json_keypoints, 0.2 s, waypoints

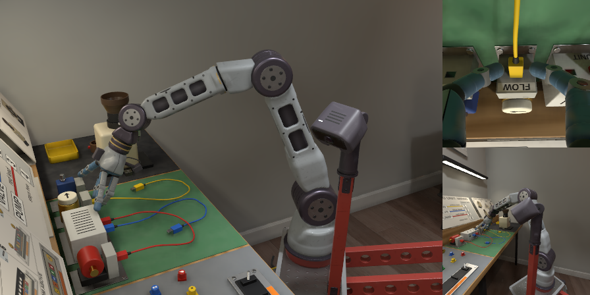R 907 244 58, 44 36 -82, -64 77 0, 29, tips 18 -22 146, 18 24 146, -18 104 128, -18 -103 129. Base. Camera 317 1211 698, 20 -88 -42, -98 -22 -1
{"arm": {"points": [854.6, 200.4, 156.3, 923.0, 225.0, 57.7, 891.5, 263.1, 57.7], "thumb": [18.4, -21.7, 145.9], "index": [18.4, 23.7, 146.2], "middle": [-18.4, 103.8, 128.0], "ring": [-18.4, -103.0, 128.8]}, "base": [0.0, 0.0, 0.000]}

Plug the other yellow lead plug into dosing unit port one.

{"arm": {"points": [854.8, 200.7, 156.2, 922.8, 225.7, 57.5, 892.1, 263.0, 57.6], "thumb": [18.4, -20.3, 144.9], "index": [18.4, 23.8, 145.9], "ring": [-18.4, -103.8, 128.4]}, "base": [-0.2, 0.2, 0.000]}
